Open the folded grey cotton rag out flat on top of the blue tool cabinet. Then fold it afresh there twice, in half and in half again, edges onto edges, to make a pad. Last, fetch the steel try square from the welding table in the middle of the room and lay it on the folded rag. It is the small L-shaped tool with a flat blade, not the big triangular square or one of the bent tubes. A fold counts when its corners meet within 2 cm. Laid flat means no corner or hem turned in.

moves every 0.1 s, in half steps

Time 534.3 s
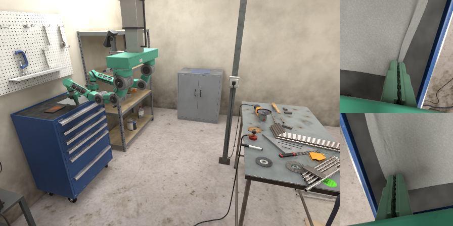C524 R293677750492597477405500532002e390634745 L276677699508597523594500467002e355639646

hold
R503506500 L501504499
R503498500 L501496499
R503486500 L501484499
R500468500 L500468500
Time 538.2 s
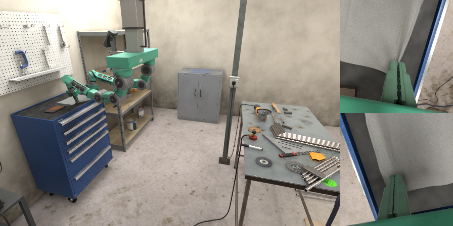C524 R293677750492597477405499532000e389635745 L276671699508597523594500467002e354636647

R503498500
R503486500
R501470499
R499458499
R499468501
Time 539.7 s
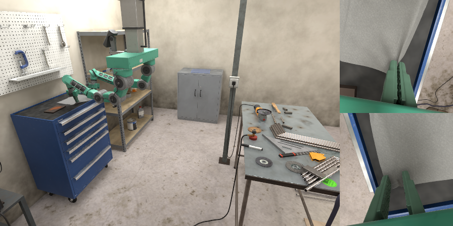C524 R296674750492597477405500531024e391635745 L276671699508597523594500467002e354636647

R500514500
R500512500
R500508500
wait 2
R500506500
R500508500500500500492
R497508500
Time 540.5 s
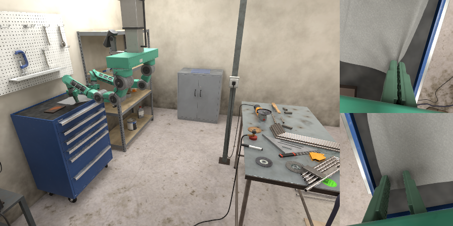C524 R296676750492597477405499531027e391636745 L276671699508597523594500467002e354636646

R496510501501500499490
R493510502
R493510502500500500490
R493510502500500500492
R493510502500500500493
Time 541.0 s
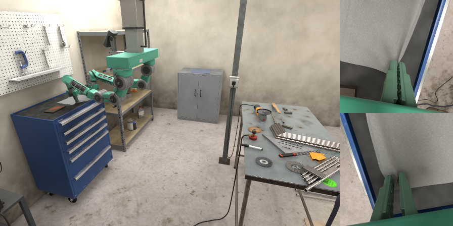C524 R294677750492597477405500531009e389635745 L276671699508597523594500467002e354636647

R493510502499500499495
R494508500
R497508500
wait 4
R501506499
R501498499
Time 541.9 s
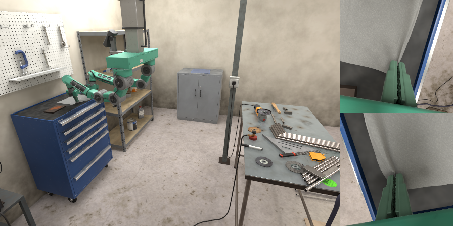C524 R292677751493597477405500531002e388634746 L276671699508597523594500467002e354636647

R501488499
R500470500
R499458501
R499468501
hold
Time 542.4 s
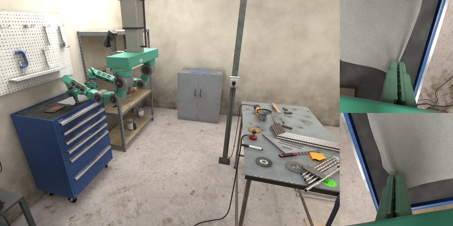C524 R292671751493597477405500531002e387631746 L276671699508597523594500467002e354636647

hold
hold
hold
R493456504504500510500 L492456503503498508500
R486414506507500518500 L485410505506498517500
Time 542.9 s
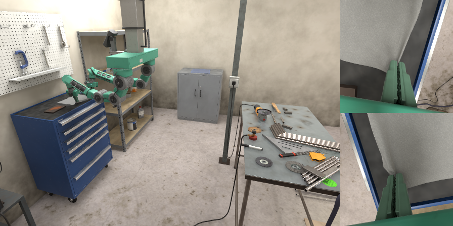C524 R292669751491597477405499531002e387631746 L276669699506597523595502468002e354636647

R480386506508500524500 L479378507509498522500
R483390506508500524500 L483384506509498522500
R497388503508500524500 L497384500508498524500
R514388497509500522500 L513384496508498524500
R528394491507500521500 L528390491507500521500
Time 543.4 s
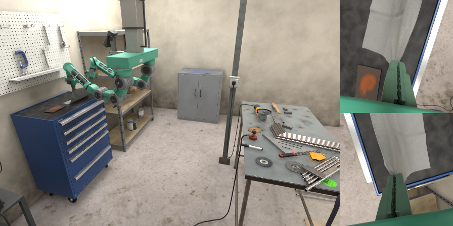C524 R290640752471594484407476530002e390626745 L274638699486594530593523470002e355630647

R538396487507500521500 L538394487507500521500
R545394485506500523500 L545394485507500521500
R551400482507500521500 L551400482506500523500
R563424478508500524500 L563424478508500524500e556502479
R574456474509500525500 L574456474509500525500
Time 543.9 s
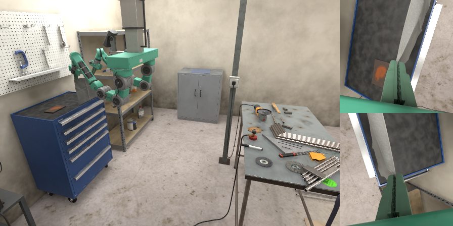C524 R302615748452587490415456528002e399626742 L285613695467587536586544472002e364628644

R569506477506500520500 L569506477507500518500
R548536485503500511500 L548536485504500513500
R520538494501500504500 L520536494
L504516499
R499502499
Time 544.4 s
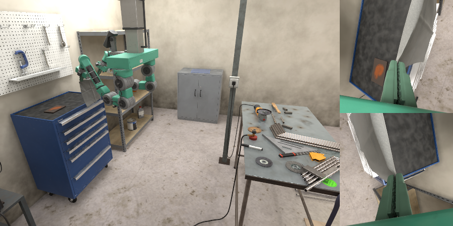C524 R313619744443582493420447526002e410638739 L296617692458582539581553474002e374639640

hold
hold
hold
R463520512498500493500 L463520512497500494500
R428540525497500486500 L430540524496500487500
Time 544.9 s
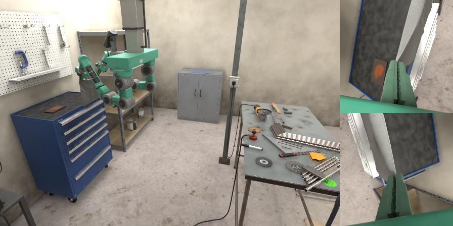C524 R311620745445583493419448527002e408638739 L294618692460583538582552474002e373638640

R404550533494500483500 L404550533494500483500
R406544534494500486500 L406546532494500483500
R412550531496500487500 L410550530496500487500
R409550532497500492500 L410550530498500493500
R407550530499500496500 L407550530499500496500
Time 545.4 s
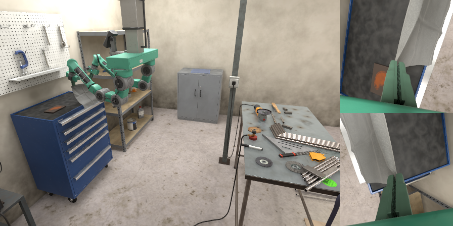C524 R288633752456589489412461528002e391630744 L271631700471589535587540472002e357632646

R406550532499500499500 L407550530500500497500
R406552532499500499500 L406550532500500497500
R407550533499500499500 L406550532
R409550532499500499500 L409550532500500497500
R417550529500500497500e469468509 L417552529500498497500e455430515
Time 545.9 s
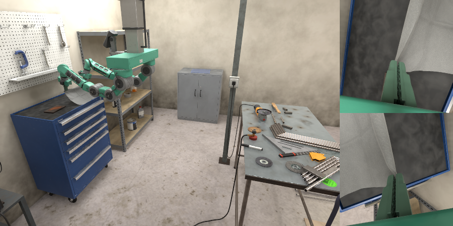C524 R264646760459591487411464528002e377621749 L248644708475591534589536471002e344621650

R463550512496502487500e473484508 L463552512496498487500e472440509
R518554493491502475500e482496505 L518556493492500476500e487466504
R556552482488500466500 L558556480489500468500
R570552479488500463500 L570556476488500463500
R572550477488500463500 L573556476488500463500
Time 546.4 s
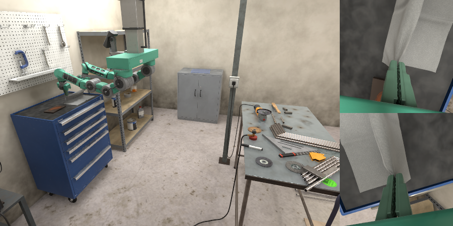C524 R266657759476595482406482530002e372617750 L250656707491595529594518470002e340613652

R570548476488500463500 L570552476487500465500e500510500
R548534482491500475500 L548536482491500478500e499512501
L520514494497500489500e499504501
R503500500
Re500478500
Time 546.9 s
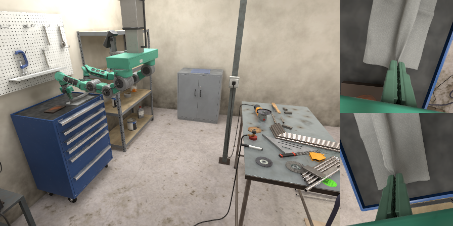C524 R278665756495597476405503531002e372617750 L261665703511597522595496469002e340615651

Re499476499
Re499478499
Re499482499
Re499484499
Re499486499
Re499486499
Re499486499
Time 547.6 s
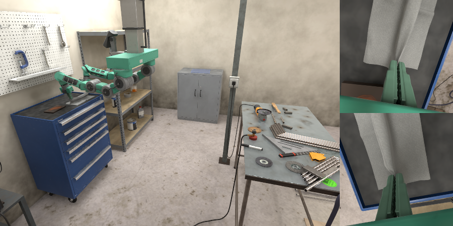C524 R278665756496597476405503531002e372616750 L261665703511597522595496469002e340614652

R513504498500498494500 L513504498497500494500
R537512496495498485500 L541514495494498483500
R555522495492498476500e506502503 L562524493492498476500e514520500
R559528496492498476500e506512506 L568532493492498476500e518532498
R544530498e510524501 L552534495e520540497
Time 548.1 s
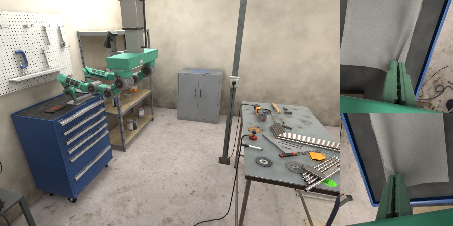C524 R288669755510595472406518529002e373617751 L273670702524595518594481471002e342618652

R520532500500498500500e520542497 L524532498500500503500e513524498
R503534500505498515500e531564491 L503534500505500515500
R493532502509500528500e523544494 L494532503509500528500e545590482
R496524501509500528500 L496526501509500528500
R500508500505500518500 L500510500506500517500
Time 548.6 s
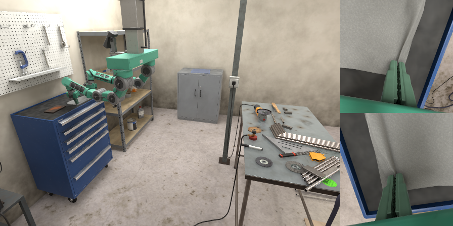C524 R289677755495597476404502529002e382628749 L274677702509597523596498471002e351634649

hold
L494498500
hold
R500502500
Re496530499
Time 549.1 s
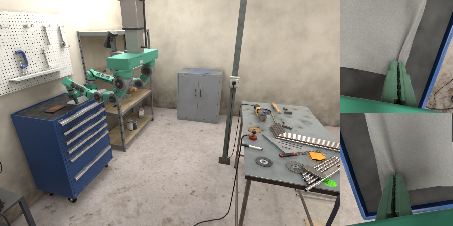C524 R288677755493597476404500529002e383630748 L273677702508597523596499471002e352635648

Re497532500
hold
hold
R500498500501500501525 L501502499500500500520
L501504499
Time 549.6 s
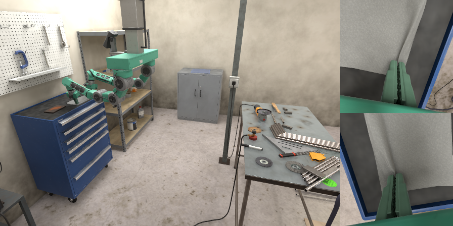C524 R288676755493597477404500529002e383633748 L273677702508597523596499471002e352635648

R500496500 L501504499
hold
R501494501 L499500499
R501494501 L500498497
R501494501 L501498499
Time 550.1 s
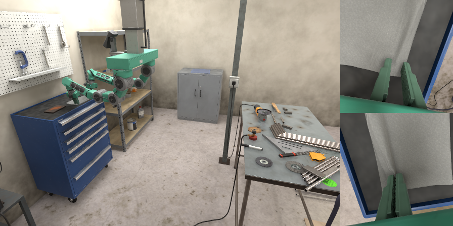C524 R288675755493597477404500529002e383633748 L273676702507597523596500471021e352635648

R500494500 L501498499
R500486500 L500488500
R500476500 L500474500
R500466500 L500460500
R500464500 L500458500
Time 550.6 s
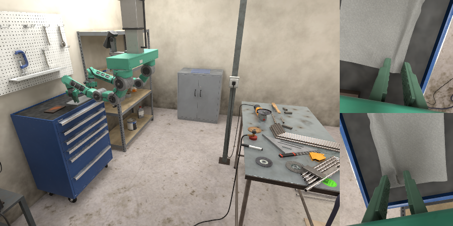C524 R288670755493597477404500529027e383631748 L273671702508597523596499471023e352634648

R500476500 L500470500
hold
hold
hold
hold
R499506504506502497472
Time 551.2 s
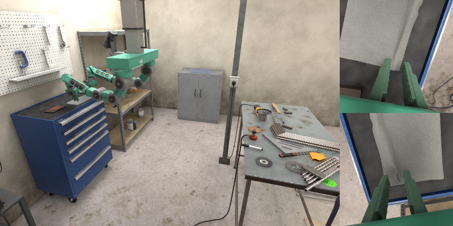C524 R288668755493597477404500529027e382630749 L273668702508597523596499471023e351632648

R500512508513504496500
R500514508513504496500
R500514508
R500514506
R500512503
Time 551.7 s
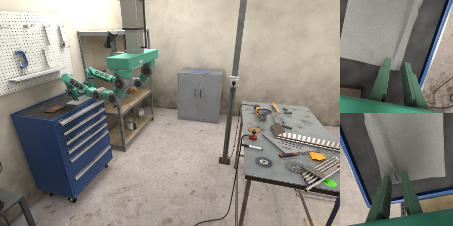C524 R288671757495599484405500531016e382630748 L273668702508597523596499471023e351632648

R501512499
R503512497
R504512499
R507510498
R510510498
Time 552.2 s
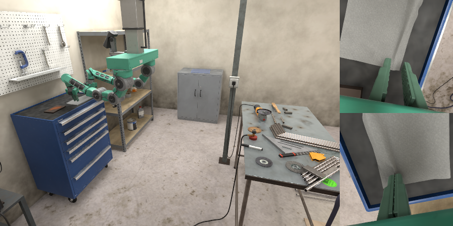C524 R289674757495599484405500531000e383632747 L273668702508597523596499471023e351632648

R511510497
R511512497
R508510497
R507512498
R504510499500500500514
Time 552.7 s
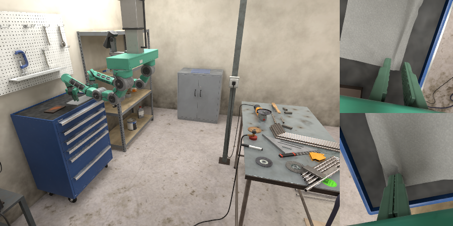C524 R292677756495599484405500531000e385635747 L273668702508597523596499471023e351632648

R503510500
hold
hold
hold
R501502501
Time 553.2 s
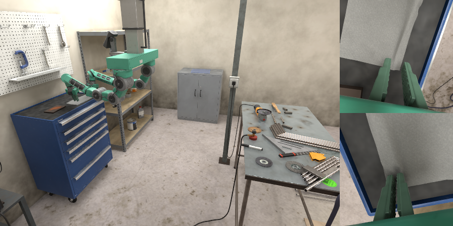C524 R292677756494599484405500531009e385636747 L273668702508597523596499471023e351632648

hold
R503504500
R503502500
R503492500
R500480500
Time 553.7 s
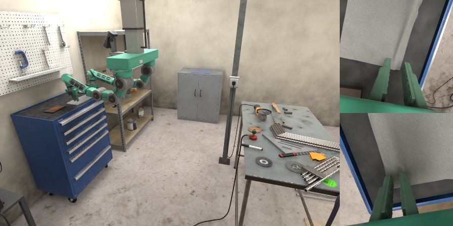C524 R292677757495599484405500531014e385635747 L273668702508597523596499471023e351632648

R500460500
R499452501
R500466500
R500488500
hold
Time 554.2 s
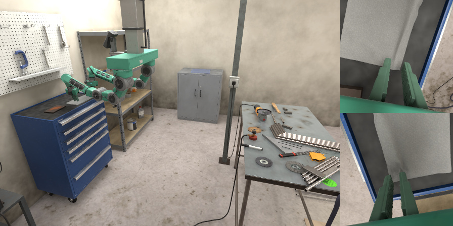C524 R292669757495599484405500531014e384632747 L273668702508597523596499471023e351632648

hold
hold
R489514500
R477528500
R480532500
R492526500
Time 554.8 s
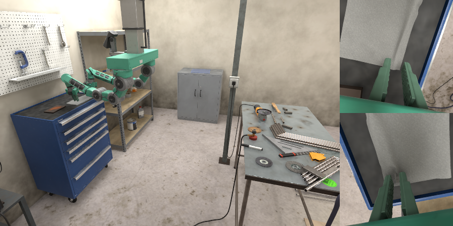C524 R289673757495599484405500531014e382632747 L273668702508597523596499471023e351632648

R500522500
R501518501
R499510501
R499508501500500500504
R503506500
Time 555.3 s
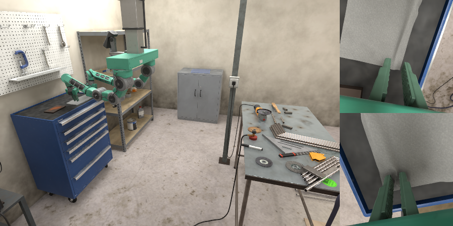C524 R289677757495599484405500531014e383634747 L273668702508597523596499471023e351632648

R504502499500500500508
R507502498
R507500498500500500513
R507500498
R506502497500500500508
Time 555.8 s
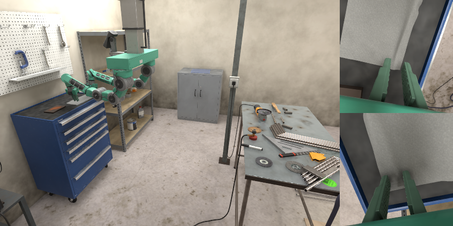C524 R290676757495599484405500531026e384635747 L273668702508597523596499471023e351632648

R506502497
R506504497
R506504497
R504502499
R503492500
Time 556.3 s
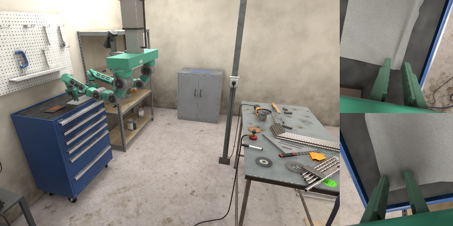C524 R291676756494599484405500531030e384635747 L273668702508597523596499471023e351632648

R501480499
R500460500
R499452499
R499464501
hold
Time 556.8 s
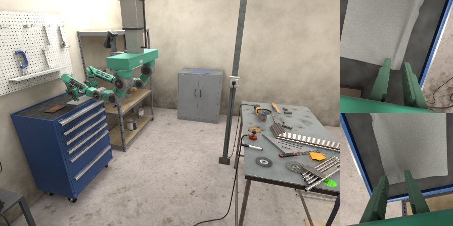C524 R291668756494599484405500531031e383631747 L273668702508597523596499471023e351632648

hold
hold
hold
R525490499497500500500 L495492526500474500514
R551478499496500501500 L493486551500448500528
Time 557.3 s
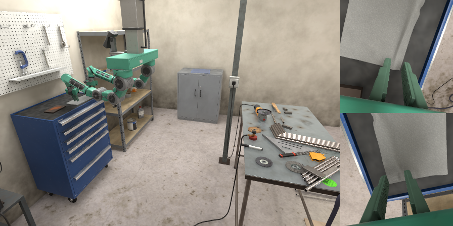C524 R291668756495599484405500531031e385632747 L273668702507597523596499472023e351632649

R568474501494500503500 L494482567500434500500
R568474501493500502503 L493484565500432500540
R561476500e552494498 L490486562499432501536e502502518
R552476500494500500500 L491490561499432501538e508492532
R544482501 L497496561500434500500
